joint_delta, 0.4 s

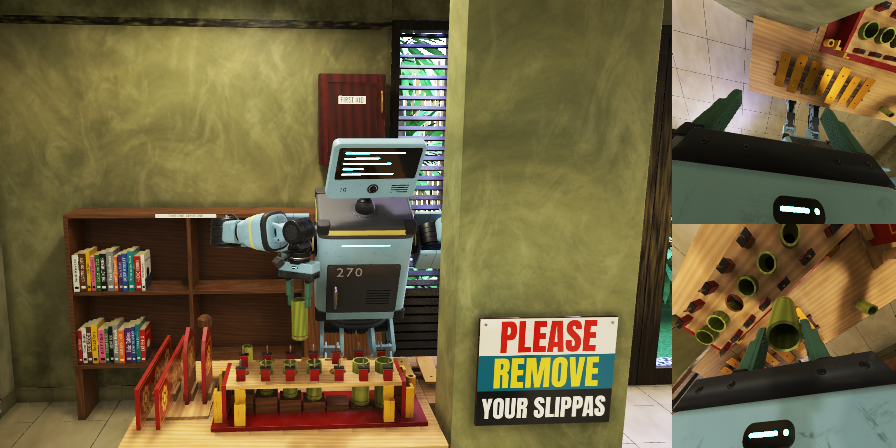R joints 133 44 -93 97 -77 97 -96, 518 -235 1038, 0 0 -100, -50 -87 0, 45. L joints 158 47 -91 95 122 -115 55, 430 265 1234, 0 0 -100, 0 -100 0, 110. Torso joints 402. Base. Camera 2142 -248 1538, -98 7 -17, 7 100 1

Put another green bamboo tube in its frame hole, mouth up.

R509330514299508524473489 B500500500
